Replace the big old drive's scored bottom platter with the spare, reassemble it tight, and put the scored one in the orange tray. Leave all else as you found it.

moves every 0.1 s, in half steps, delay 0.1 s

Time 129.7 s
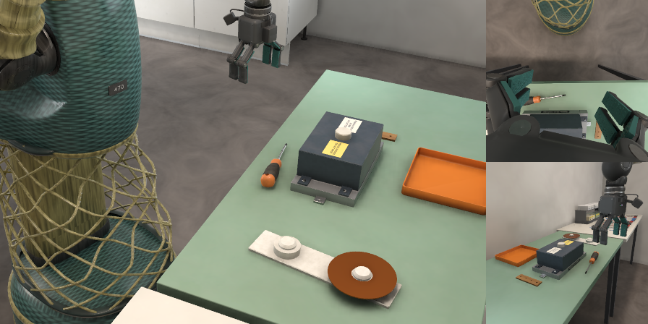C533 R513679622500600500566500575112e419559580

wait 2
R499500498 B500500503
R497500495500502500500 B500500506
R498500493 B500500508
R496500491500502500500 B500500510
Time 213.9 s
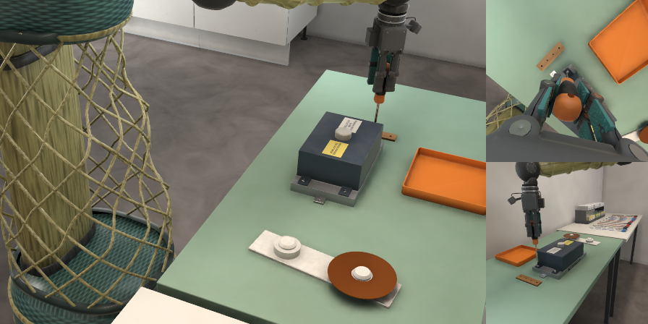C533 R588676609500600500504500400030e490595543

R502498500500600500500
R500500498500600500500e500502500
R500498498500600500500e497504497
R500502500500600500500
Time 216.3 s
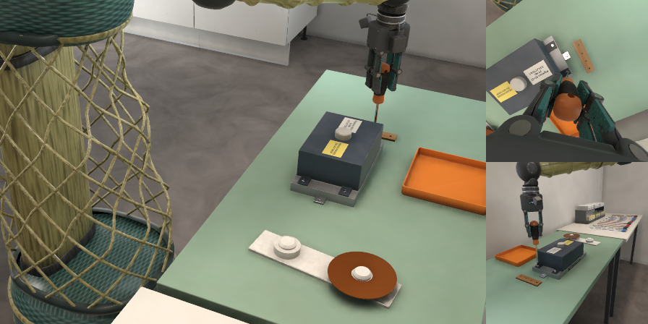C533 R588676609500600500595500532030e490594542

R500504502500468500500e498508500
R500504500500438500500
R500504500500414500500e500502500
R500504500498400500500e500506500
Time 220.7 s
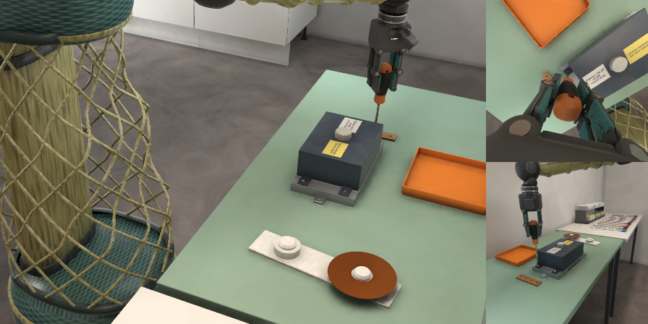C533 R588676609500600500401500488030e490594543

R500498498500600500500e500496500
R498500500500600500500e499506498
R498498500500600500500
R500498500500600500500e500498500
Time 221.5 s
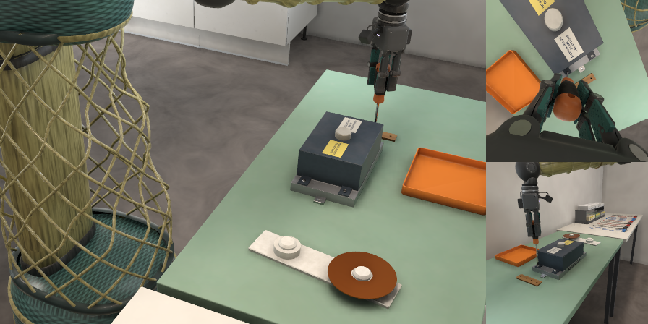C533 R588676609500600500483500599030e490594543

R498498500500602500500
R498500501500602500500e500502500
R500498500500600500500
R500500502502600500500e500502500
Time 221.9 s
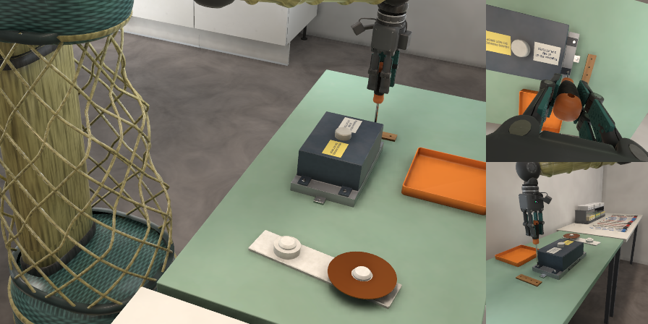C533 R588676609500600500556500583030e490594543

R500498500500600500500e500504500
R498504500500578500500
R498506501500544500500
R500504500500506500500
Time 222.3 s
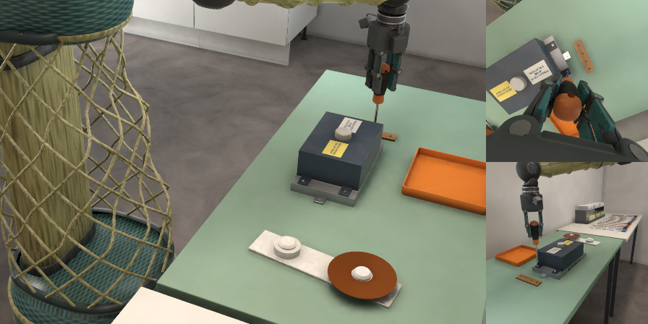C533 R587677609500600500594500533030e490594543

R500504500500472500500e503506503
R500504500500442500500
R500504500500416500500e500504500
R500504500500400500500e500506500
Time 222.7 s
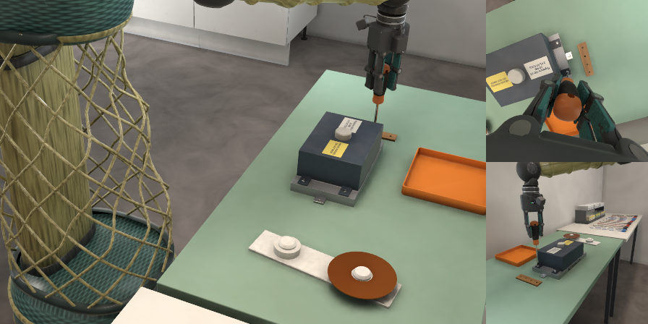C533 R587677609500600500582500558030e490594543

R500504500498398500500e501506502
R502504500498396500500
R502504500500396500500e501502502
R500504500500396500500e500508500
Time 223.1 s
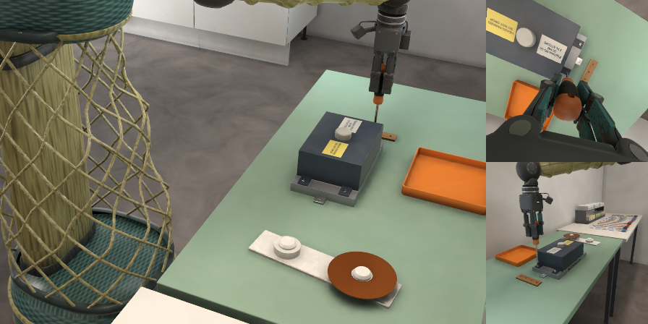C533 R588677609500600500519500598030e490594543

R500504500500396500500e500506500
R500504502500398500500e503504503
R500504502498398500500e501500502
R501504502498396500500e501502502
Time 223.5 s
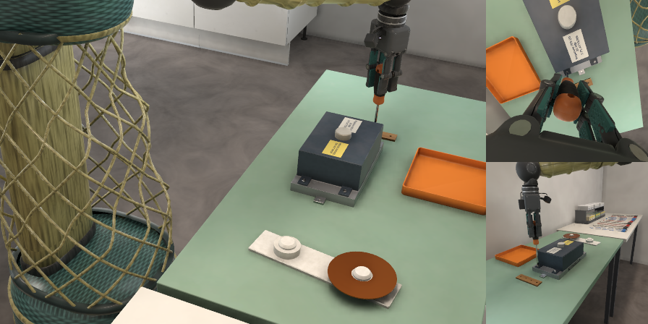C533 R588677609500600500445500584030e490594543

R501504502500396500500
R500504502500398500500e498504500
R500504502500398500500
R500504502500398500500e500504500
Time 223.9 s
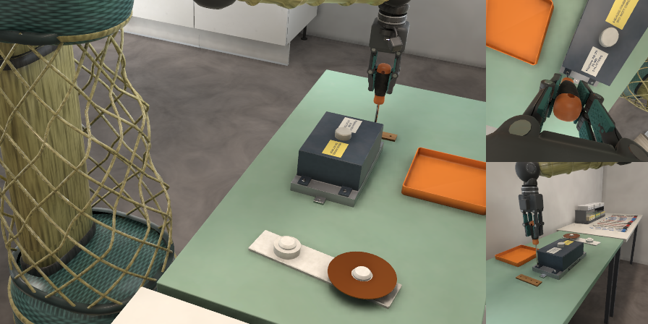C533 R588676609500600500402500521030e490594543

R500504502500398500500e500508500
R500504502500398500500e500506500
R500504500500396500500e500502500
R498504501500398500500e500504500
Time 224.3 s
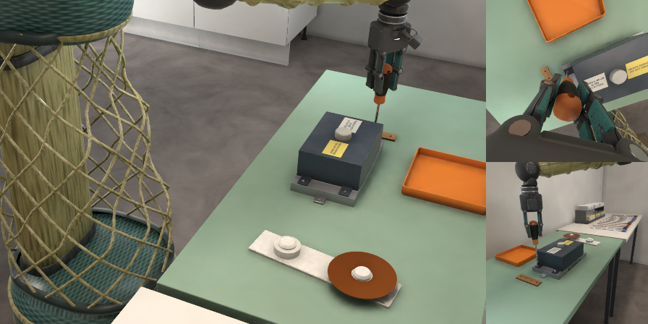C533 R588676609500600500415500447030e490594543

R498504500500398500500e497504497
R498504500500398500500
R498504500500398500500e502502500
R498504501498398500500e500506500
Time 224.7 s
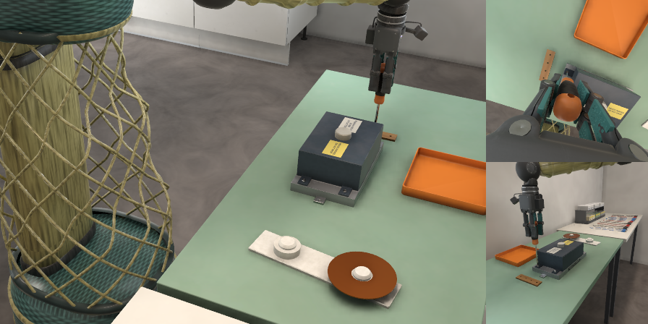C533 R588676609500600500476500403030e490594543

R500504502498398500500
R500504500500426502500e501502502
R500504500500468502500
R498504500500492500500
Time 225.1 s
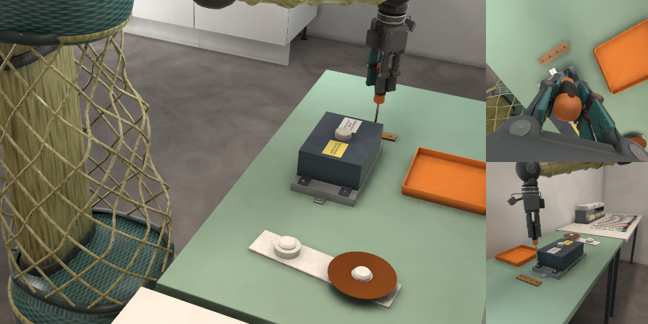C533 R588676609500600500537500407030e490594543

hold
hold
R500500500
R500496500
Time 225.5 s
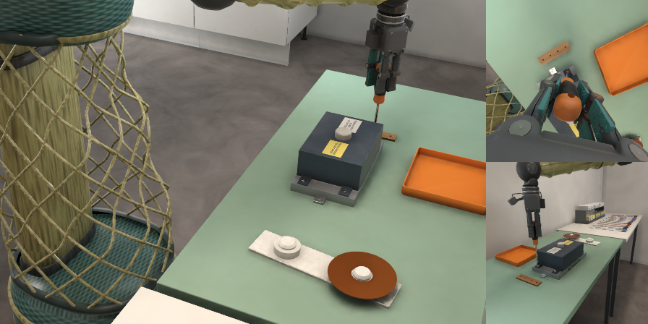C533 R587676609501600500539500408030e490595543

R500494500500526502500
R500496500500562502500e500498502
R501498502500588500500e501504502
R501500502500598500500e498502500
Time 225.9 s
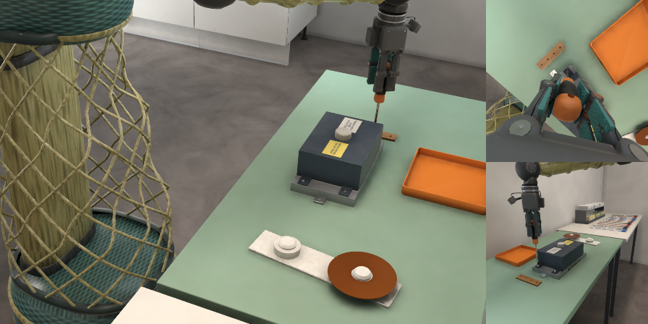C533 R587676609499600500509500400030e490594543

R500500500500600500500
R500498500500600500500e500496500
R500500502500600500500e500506500
R502498500500600500500
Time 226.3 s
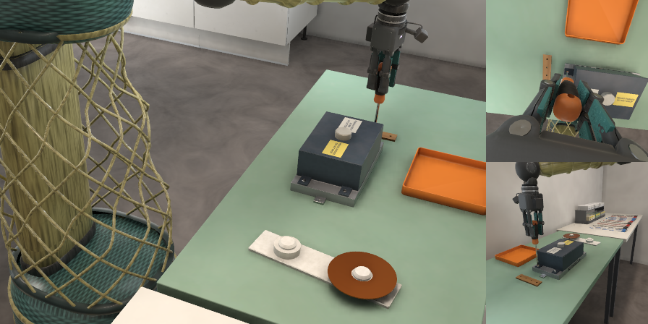C533 R588676609500600500438500422030e490594543

R502498499500600500500e500500500
R500498500500600500500
R498500500500600500500e502502500
R500498498500600500500
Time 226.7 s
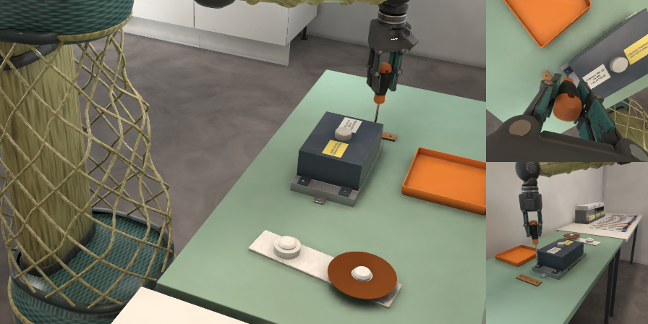C533 R588676609500600500401500486030e490594543

R500500500500600500500e500502500
R500498500500600502500
R498502500500600502500e498502500
R500498500500600500500
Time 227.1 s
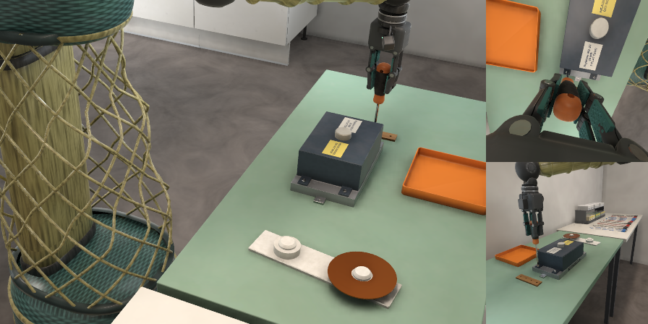C533 R588676609500600500419500559030e490593543

R498500500500600500500e497502497
R498498500500600500500
R498500500500600500500e499504498
R500498500500600500500
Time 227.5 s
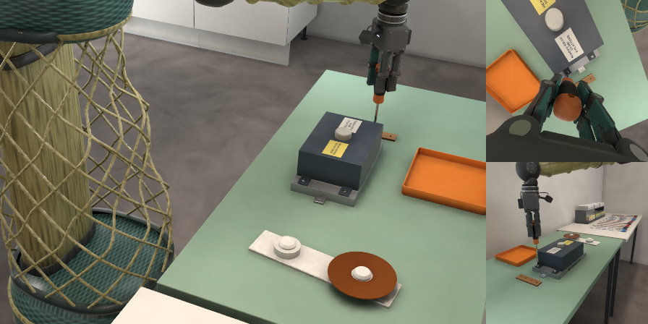C533 R588676609500600500482500598030e490593543

R500500500500600500500e500500500
R500498500500600500500
R498502501500600500500e500502500
R498498501500600500500
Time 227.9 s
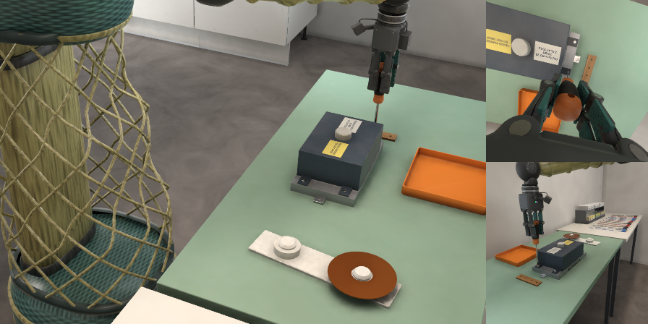C533 R588676608500600500554500584030e490593543

R498500501502600500500e502504500
R500500500500582500500
R500506502500550500500
R500506500500510500500
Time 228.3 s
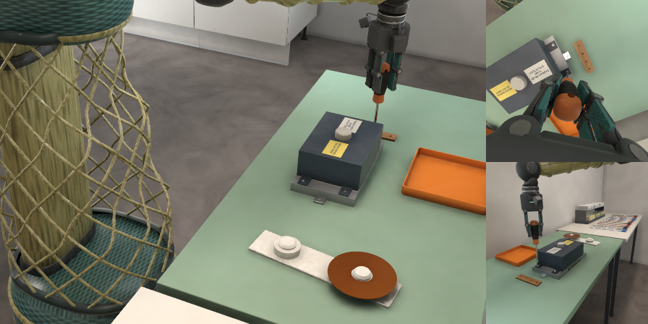C533 R588676609500600500594500534030e490593543

R500504500500476500500e500508500
R500504500500444500500
R500504500500416500500e500508500
R500504500498402500500
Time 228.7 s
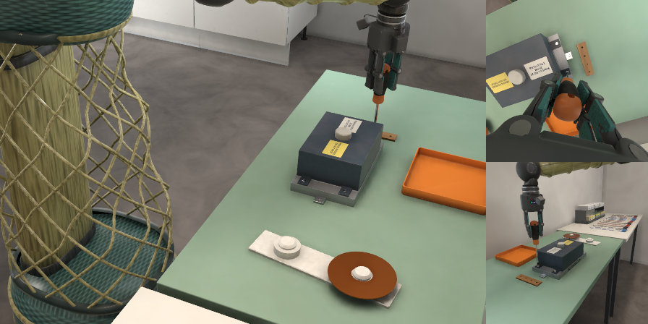C533 R588676609500600500583500556030e490593543

R500504500498398500500e498504500
R502504500500396500500
R502504500500396500500e501504502
R500504500500396500500e500508500
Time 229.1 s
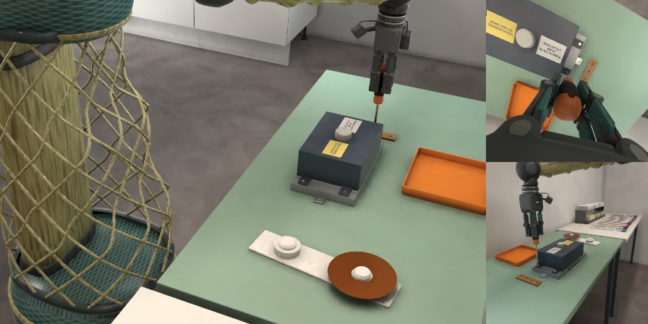C533 R588676609500600500521500598030e490593543

R500504500500396500500e500506500
R500504500500396500500e500504500
R501504502498398500500
R500504502498396500500e501500502
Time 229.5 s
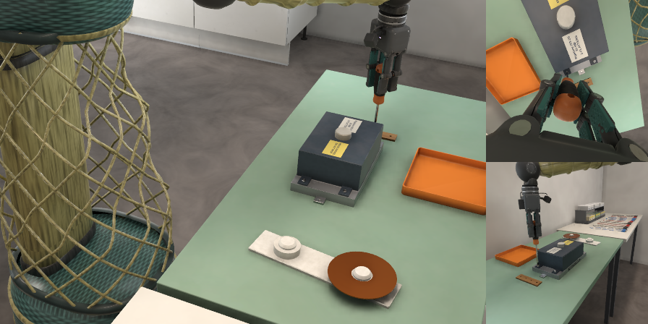C533 R588676609500600500447500585030e490594543

R500504500500396500500e500508500
R500504500500398500500
R500504500500398500500e500504500
R500504502500398500500
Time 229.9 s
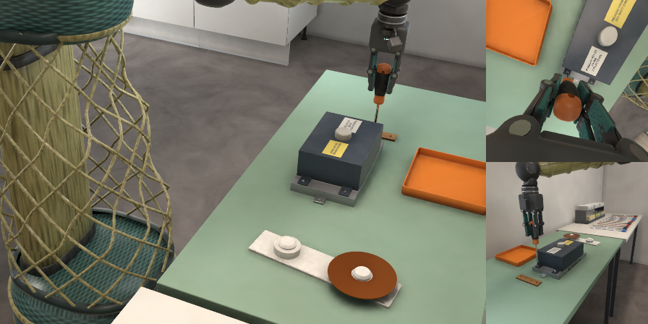C533 R588676609500600500403500524030e490594543

R500504502500396500500e500508500
R500504502500396500500
R500504502500398500500e498504500
R500504502500398500500
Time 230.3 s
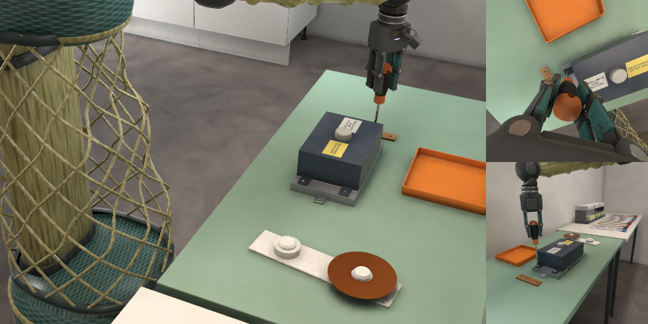C533 R588676609500600500414500449030e490594543

R498504501500398500500e497504497
R498504500500398500500
R498502500500398500500e499506498
R500502500500420500500
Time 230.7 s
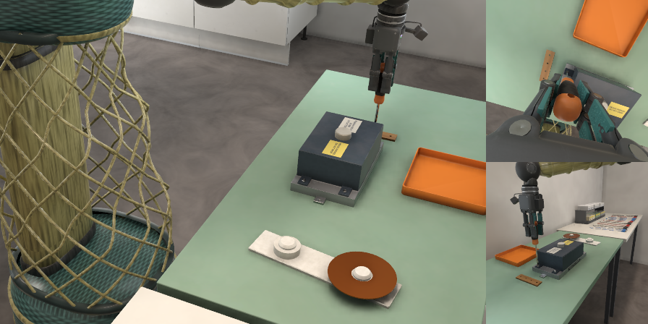C533 R588676609500600500474500403030e490594543

R500502500500462500500
R500502500500490500500
hold
hold
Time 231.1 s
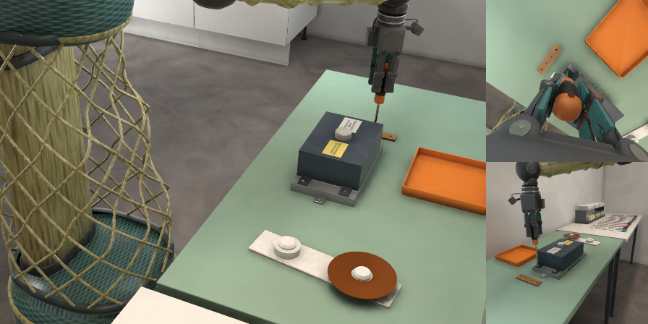C533 R588676609500600500501500400030e490594543

R500486500
R500468500500508500500
R499448498502532499500e493480488
R495442495507558498500e482478475
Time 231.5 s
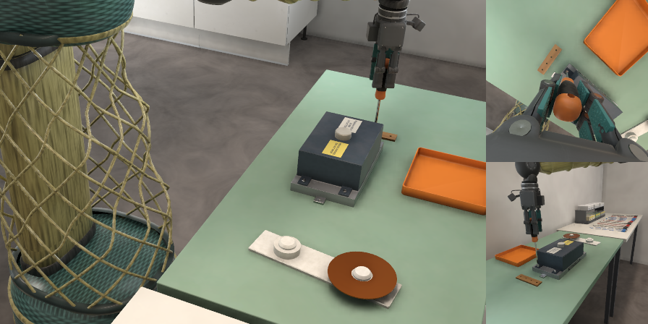C533 R588672609500600500495500400030e490592542

R495442488509580496500e479474468
R492450482509594496500e477474467
R488456474508600500500e472478464
R487458470508600502500e477478469
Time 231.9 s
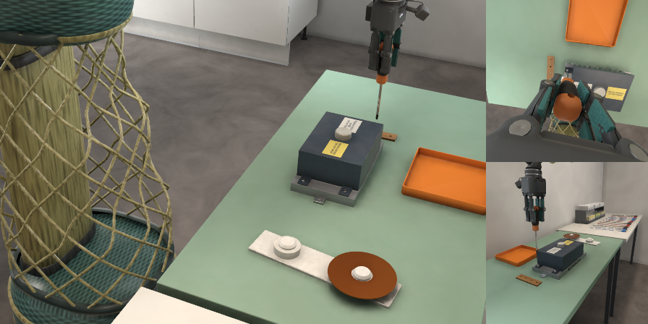C533 R586660606505600505438507422030e486587536

R484468465506600501500e475482469
R483470461505602503500e473482468
R480476458505602503500e471482468
R479478451503602505500e471476470
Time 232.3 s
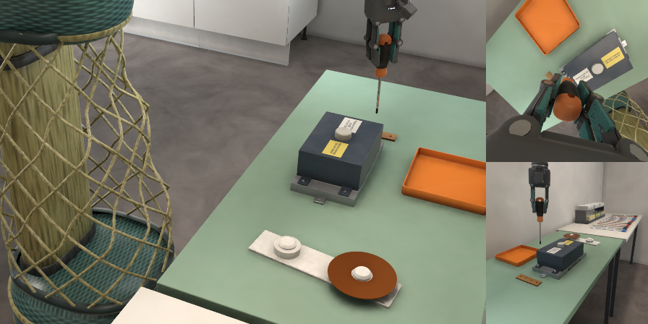C533 R583653598507600505401508488030e480583529

R478484449501602504500e472478472
R476488447501604504500e472484472
R475492444499604504500e473482475
R474496442497604503500e471488474
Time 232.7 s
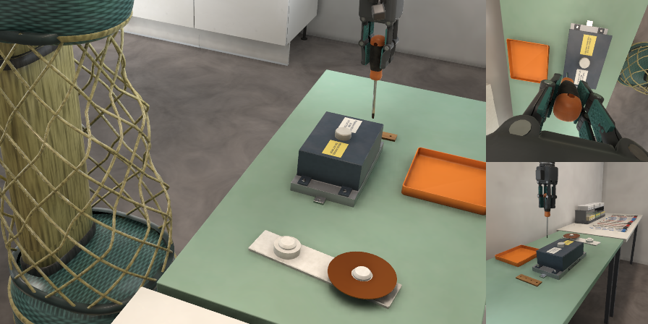C533 R577650586507600500421505561030e473578523

R474502440498604501500e471492474
R475506438498604500500e470490474
R474510440496604499500e471492476
R474516442496606499500e476500480
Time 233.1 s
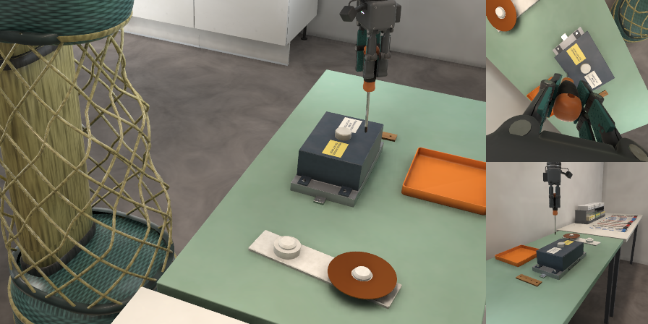C533 R572651572504600494488507599030e467576517

R474520446497606497500e474500479
R476526448497606495500e474504479
R478532455500606494500e480510482
R483534461502606492500e480518482
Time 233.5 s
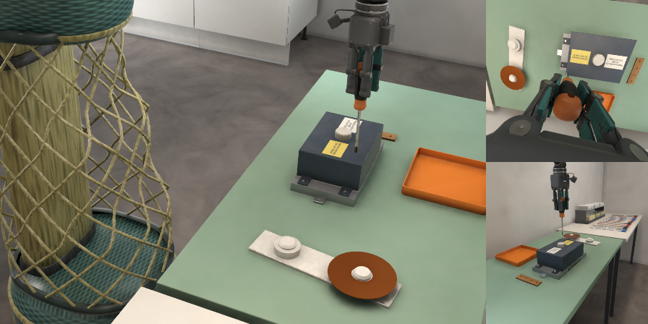C533 R566656561500599490563508577030e462576512

R486538467504606493500e480526482
R488542474506606493500e483526485
R492542482508602494500e485526488
R495538488510596494500e485528488
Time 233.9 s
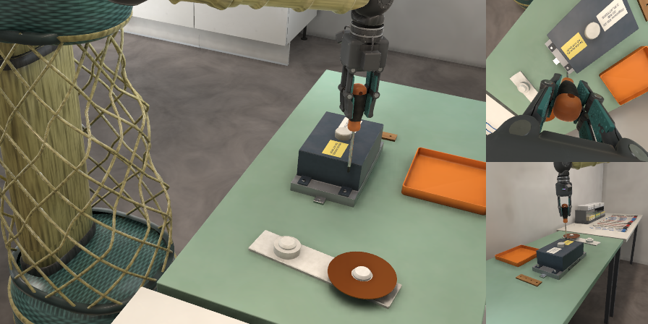C533 R563665554499600494600502508030e457581509

R495530495509574496500e489522487
R497518497507550498500e491510494
R498510500502524499500
hold
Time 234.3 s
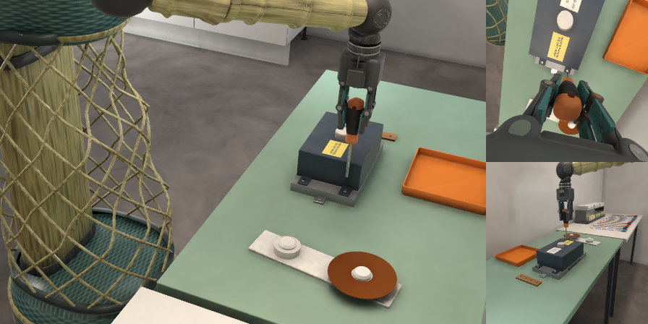C533 R562671552500600500592500460030e455585507

hold
R500498502500500500500
R500500502
R500512502
R499524504500502500500
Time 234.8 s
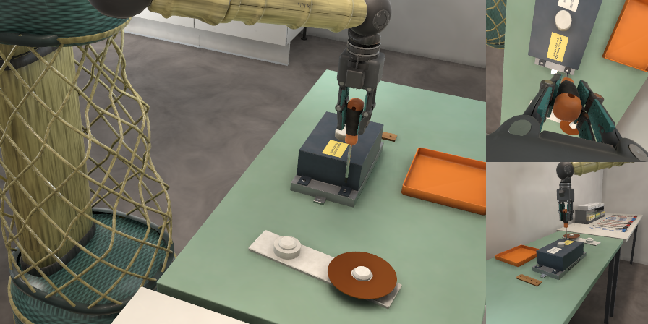C533 R562671552500600500591500459030e454586507

R499518504
hold
hold
hold
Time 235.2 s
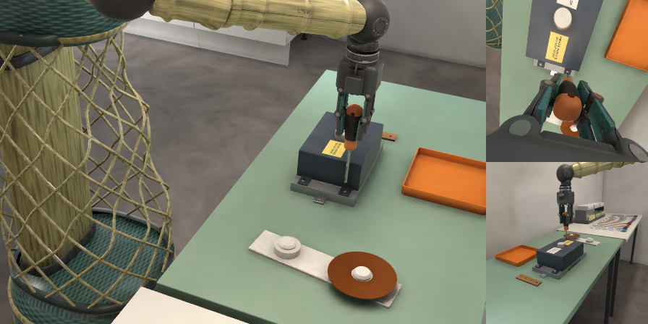C533 R562675553500600500591500459030e455587507

hold
R502502500
R502506500500498498500
R500508500
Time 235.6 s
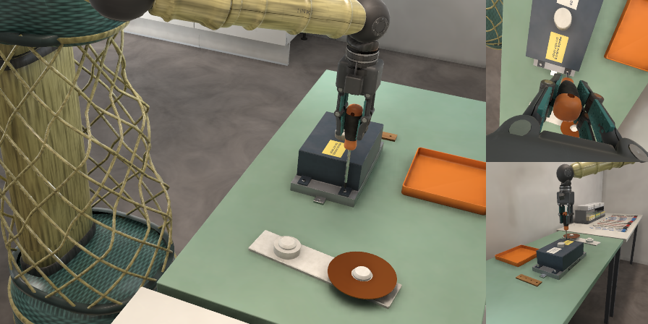C533 R562675553500600500591500459030e455587507

R498508500
R500510500
R502510500
R501506502
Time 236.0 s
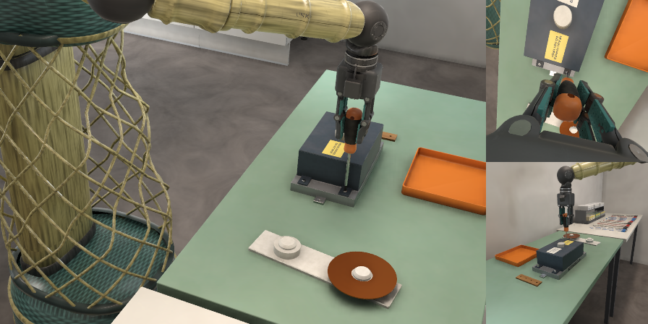C533 R562677552501600500591500459030e455588507

R500498502
hold
hold
R500500500
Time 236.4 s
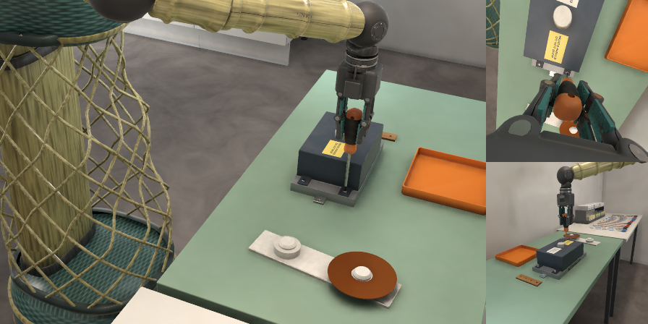C533 R562677553501600500591500460030e455588507

hold
hold
R500502502498508501500
R500502502498510501500
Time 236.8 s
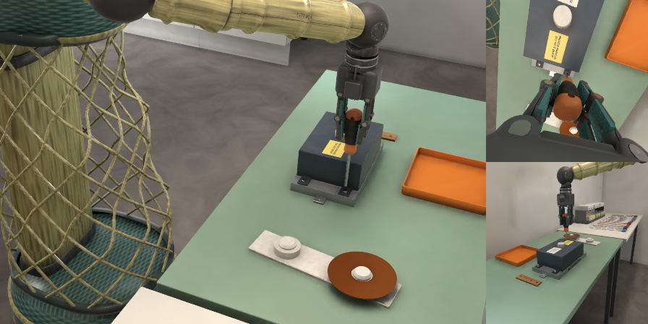C533 R562677552501600500591500459030e455588507

R500504500498490501500
R498504500500462502500e500504500
R498504500500430500500
R499504498500410500500e497506497
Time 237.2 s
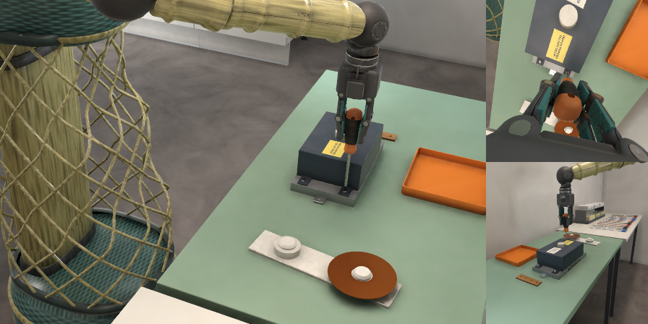C533 R562677553500600499597500474030e456587507

R500504498498402501500
R500504498498400501500e500504500
R500504500498398500500
R500504500500398500500e497506497
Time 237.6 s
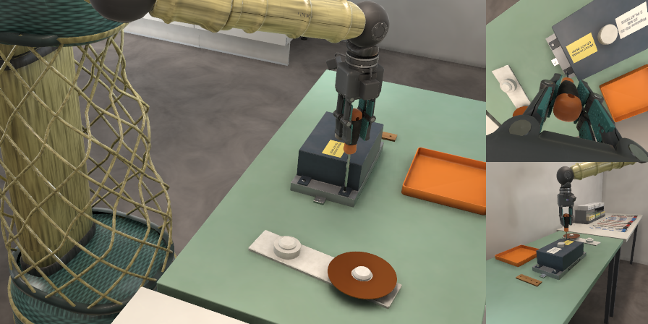C533 R562677552500600499589500546030e455588507

R500504498500400500500
R500504498500400500500e500504498
R502504500498400500500e502506500
R502504500498398500500e498504500
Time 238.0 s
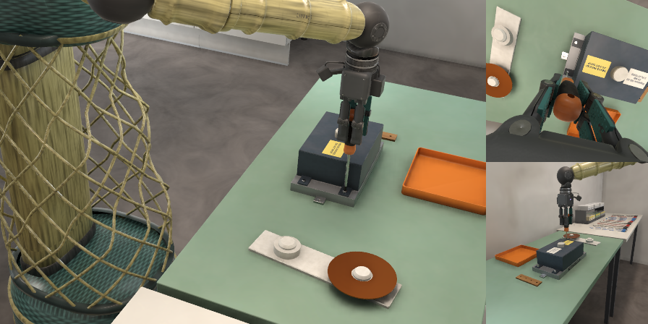C533 R562677552501600500533499594030e455588507

R502504500498398500500e498504500
R502504500498400500500
R502504500498400500500
R502504500498398500500
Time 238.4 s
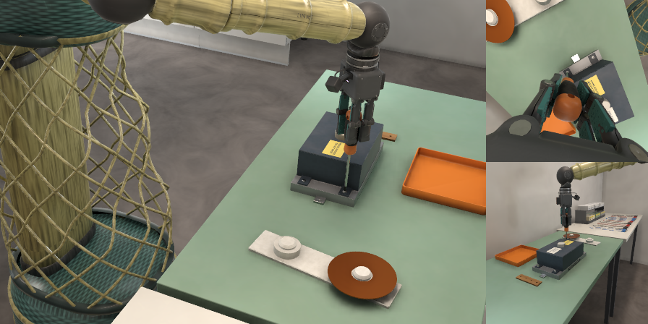C533 R563677552500600500459500591030e455588507

R501504502498398500500
R500504502499400498500
R500504500500400498500
R500504500500400500500
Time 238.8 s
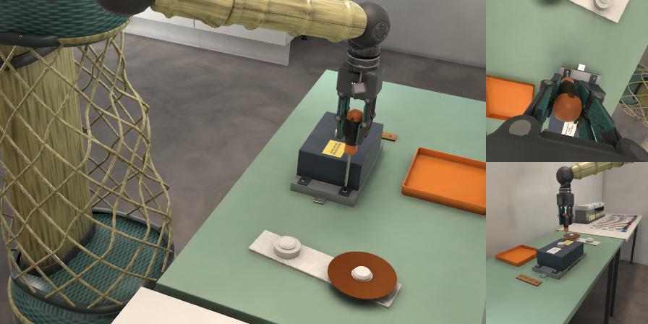C533 R563677552500600501408500539030e456585508

R501504502498398500500
R501504502498398500500
R500504502500400500500
R500504502500400500500
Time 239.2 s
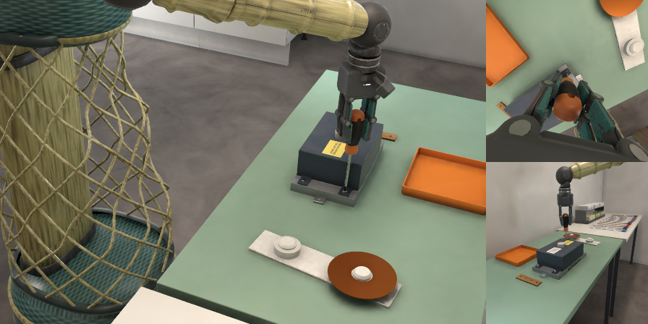C533 R563677552499600500406500465030e457583509

R499504504500398500500
R499504504500398500500
R499504504500400500500
R498504501500400500500
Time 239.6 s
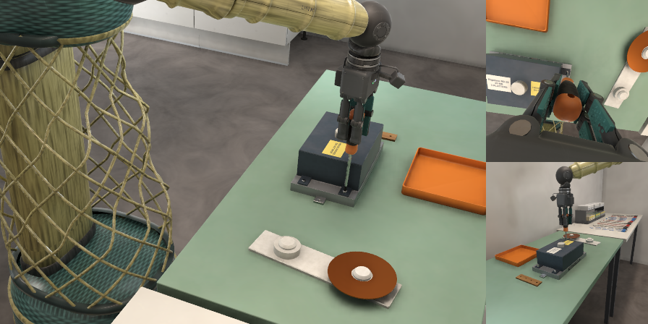C533 R563677553499600500456500410030e458581509

R498504501500400500500
R498504500500428500500
hold
hold
